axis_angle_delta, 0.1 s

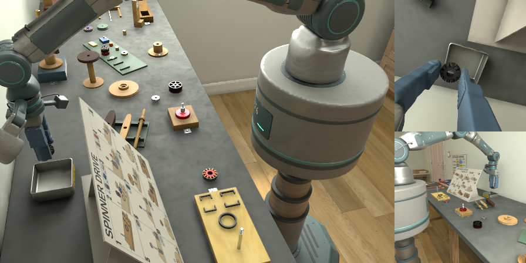R 747 105 98, -1 -1 -100, -8 100 -1, 38. Base. Camera 501 797 704, -14 -76 -64, -99 17 2

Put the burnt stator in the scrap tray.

position: -0.3 3.3 -1.5; rotation: 0.55 -0.42 0.72 0.7; gripper: 2.9
